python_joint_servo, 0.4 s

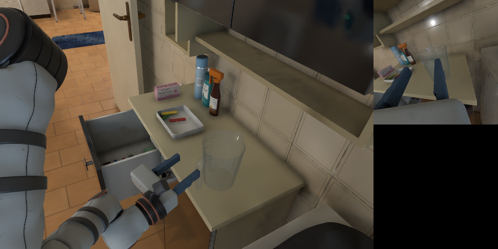R joints -56 20 116 66 53 137, 252 -370 385, 87 -49 10, -49 -87 0, 62. Torso joints 880. Camera -168 -470 862, 77 22 -60, 30 -95 3
arm.servo_j([-0.974, 0.354, 2.017, 1.148, 0.924, 2.392])
arm.gripper.move(0.062)
torso.move(0.880)

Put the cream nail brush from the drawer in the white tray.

arm.servo_j([-1.049, 0.371, 2.203, 1.374, 0.854, 2.138])
arm.gripper.move(0.056)
